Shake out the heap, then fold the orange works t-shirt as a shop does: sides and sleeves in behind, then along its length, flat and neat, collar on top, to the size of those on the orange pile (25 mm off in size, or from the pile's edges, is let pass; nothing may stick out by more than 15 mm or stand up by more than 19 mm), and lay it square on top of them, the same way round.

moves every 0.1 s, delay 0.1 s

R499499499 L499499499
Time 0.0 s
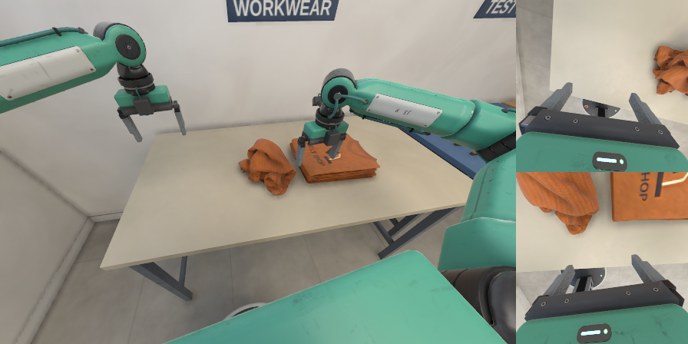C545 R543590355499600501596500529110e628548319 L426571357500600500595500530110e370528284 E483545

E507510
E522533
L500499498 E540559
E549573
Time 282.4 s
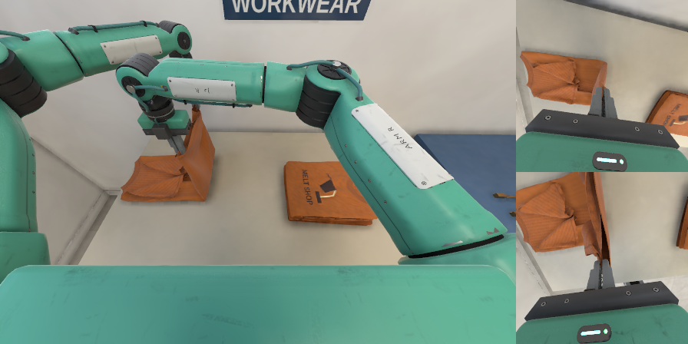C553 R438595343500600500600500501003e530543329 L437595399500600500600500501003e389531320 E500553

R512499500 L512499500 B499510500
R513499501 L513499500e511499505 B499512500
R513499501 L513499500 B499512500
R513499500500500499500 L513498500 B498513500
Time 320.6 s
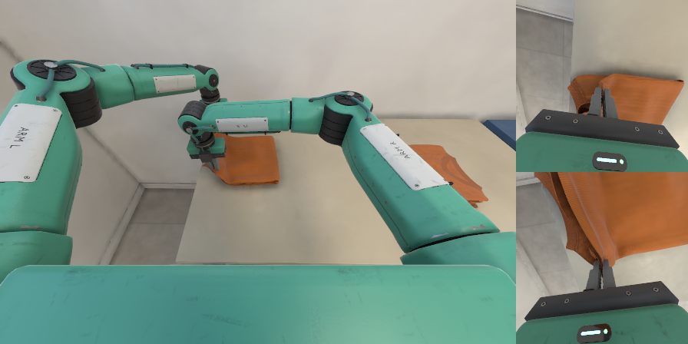C553 R457623348505600500600495502005e546559334 L453624404506600500600494502005e402542328 E500553

L501499499
R501500499e499505500 L501500499e503507501
hold
hold
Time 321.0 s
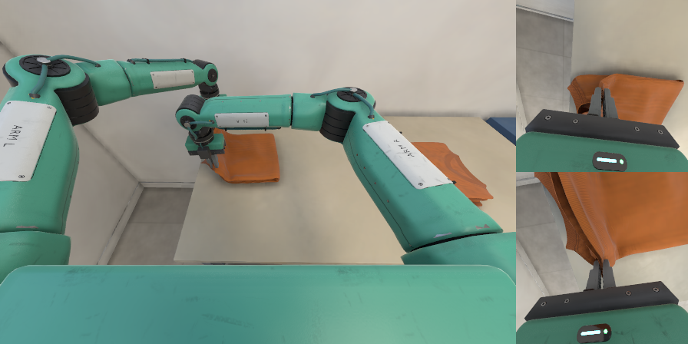C553 R458620349505600500600495502005e546557334 L453620404506600500600494502005e402541328 E500553

hold
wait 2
R502499500 L502499500 B499501500
R504499501 L504499501 B498503500
R506499502 L506499502 B497505500
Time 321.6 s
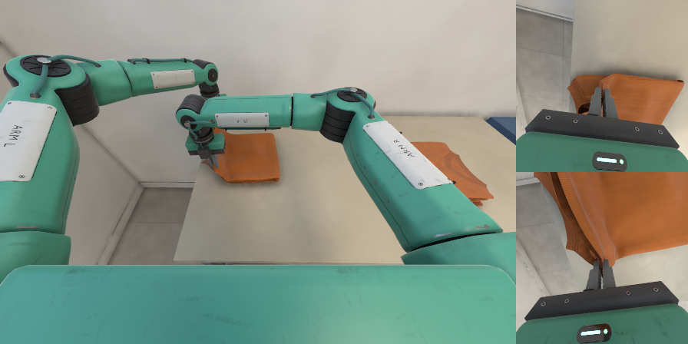C553 R458620349505600500600495502005e546558334 L453620405506600500600494502005e402541328 E500553

R507499503 L507499502 B496507500
R509499505 L509499504 B495509500
R511499505 L511499505 B493510500
R512499506 L512499506 B492511500
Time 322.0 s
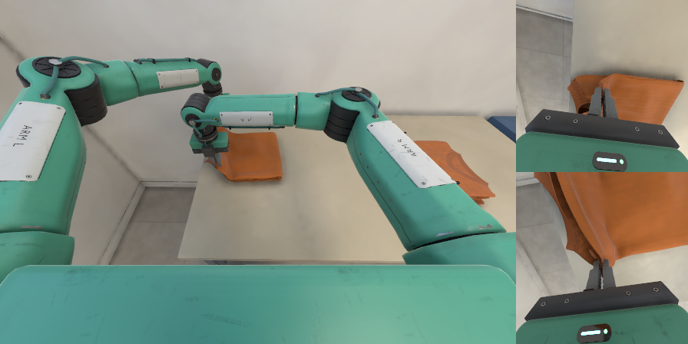C553 R461620351505600500600495502005e549558334 L456620407506600500600494502005e405542329 E500553

R513499507 L513498507 B492512500
R514499507 L514498507 B492513500
R514500508 L514499508 B491514500
R514499508 L514500507 B491514500
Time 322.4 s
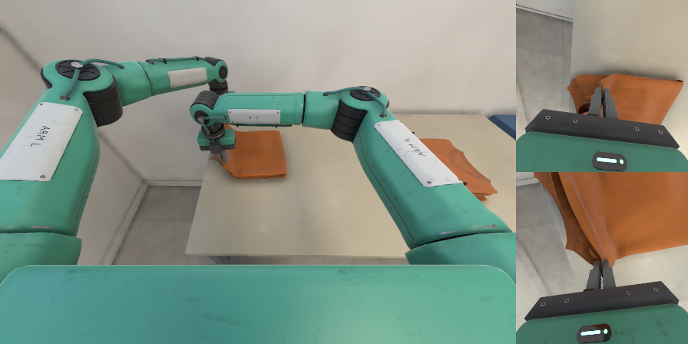C553 R466620354505600500600495502005e554557335 L462620410506600500600494502005e412544332 E500553

R514498507 L514498507 B491514500
R514499507 L513498507 B492513500
R513499507 L513499507 B492512500
R511499507 L512500506 B493511500
